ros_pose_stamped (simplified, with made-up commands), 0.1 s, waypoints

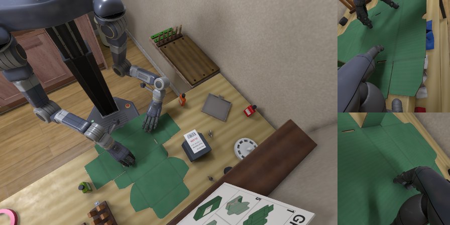R 515 7 13, 3 1 -100, 88 47 3, 96, tips 14 -14 122, 20 101 126, 4 109 123, -12 105 122, -28 103 103. L 380 237 11, 0 0 -100, -64 77 0, 96, tips 16 -21 107, 27 -144 97, 5 -154 102, -18 -145 98, -38 -123 85. Base. Camera 755 65 953, -34 27 -90, 49 87 7
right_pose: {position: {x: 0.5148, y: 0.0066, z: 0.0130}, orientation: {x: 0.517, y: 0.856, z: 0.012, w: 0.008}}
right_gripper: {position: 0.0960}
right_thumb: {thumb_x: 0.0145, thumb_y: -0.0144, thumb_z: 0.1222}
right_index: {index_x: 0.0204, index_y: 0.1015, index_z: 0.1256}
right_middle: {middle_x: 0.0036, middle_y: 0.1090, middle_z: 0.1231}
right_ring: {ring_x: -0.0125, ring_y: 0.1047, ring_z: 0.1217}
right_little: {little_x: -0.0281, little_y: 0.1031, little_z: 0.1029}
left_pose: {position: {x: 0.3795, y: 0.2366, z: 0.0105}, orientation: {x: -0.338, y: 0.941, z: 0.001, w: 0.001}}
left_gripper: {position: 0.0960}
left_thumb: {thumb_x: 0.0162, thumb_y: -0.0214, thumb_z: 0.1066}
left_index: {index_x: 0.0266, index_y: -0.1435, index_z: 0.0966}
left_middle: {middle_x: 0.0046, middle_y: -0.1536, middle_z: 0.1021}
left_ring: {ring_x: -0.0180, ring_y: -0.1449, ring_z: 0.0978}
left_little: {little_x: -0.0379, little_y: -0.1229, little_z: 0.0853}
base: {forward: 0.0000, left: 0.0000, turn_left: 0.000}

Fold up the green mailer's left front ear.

right_pose: {position: {x: 0.5090, y: 0.0037, z: -0.0121}, orientation: {x: 0.513, y: 0.858, z: -0.001, w: -0.001}}
right_gripper: {position: 0.0902}
right_thumb: {thumb_x: 0.0155, thumb_y: 0.0016, thumb_z: 0.1262}
right_index: {index_x: 0.0205, index_y: 0.0982, index_z: 0.1265}
right_middle: {middle_x: 0.0038, middle_y: 0.1002, middle_z: 0.1263}
right_ring: {ring_x: -0.0125, ring_y: 0.1052, ring_z: 0.1216}
right_little: {little_x: -0.0282, little_y: 0.1043, little_z: 0.1022}
left_pose: {position: {x: 0.3805, y: 0.2337, z: -0.0016}, orientation: {x: -0.338, y: 0.941, z: 0.002, w: 0.000}}
left_gripper: {position: 0.0953}
left_thumb: {thumb_x: 0.0164, thumb_y: -0.0209, thumb_z: 0.1061}
left_index: {index_x: 0.0267, index_y: -0.1432, index_z: 0.0971}
left_middle: {middle_x: 0.0046, middle_y: -0.1531, middle_z: 0.1024}
left_ring: {ring_x: -0.0180, ring_y: -0.1442, ring_z: 0.0983}
left_little: {little_x: -0.0377, little_y: -0.1225, little_z: 0.0858}
base: {forward: -0.0001, left: 0.0000, turn_left: 0.000}
